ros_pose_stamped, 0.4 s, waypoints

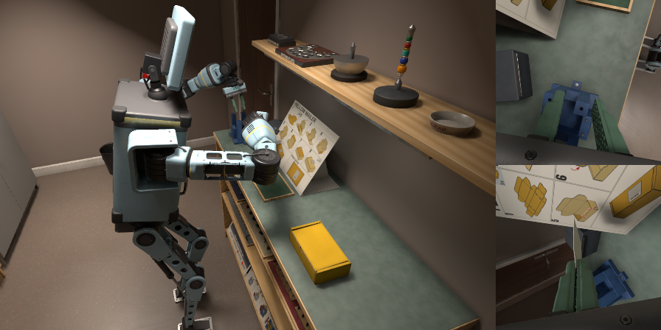R 515 125 197, 53 68 -50, -31 -40 -87, 0. L 437 332 219, 17 -25 -95, -98 -6 -16, 34. Base. Camera 84 -1117 848, 21 81 -55, 96 -28 -3
right_pose: {position: {x: 0.5150, y: 0.1248, z: 0.1965}, orientation: {x: -0.820, y: 0.280, z: -0.161, w: 0.472}}
right_gripper: {position: 0.0002}
left_pose: {position: {x: 0.4369, y: 0.3316, z: 0.2186}, orientation: {x: 0.713, y: -0.684, z: 0.150, w: 0.031}}
left_gripper: {position: 0.0338}
base: {forward: 0.0000, left: 0.0000, turn_left: 0.000}

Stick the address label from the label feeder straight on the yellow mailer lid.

right_pose: {position: {x: 0.5159, y: 0.1244, z: 0.1961}, orientation: {x: -0.820, y: 0.281, z: -0.161, w: 0.473}}
right_gripper: {position: 0.0001}
left_pose: {position: {x: 0.4378, y: 0.3312, z: 0.2183}, orientation: {x: 0.713, y: -0.684, z: 0.150, w: 0.031}}
base: {forward: 0.0018, left: -0.0634, turn_left: 0.002}
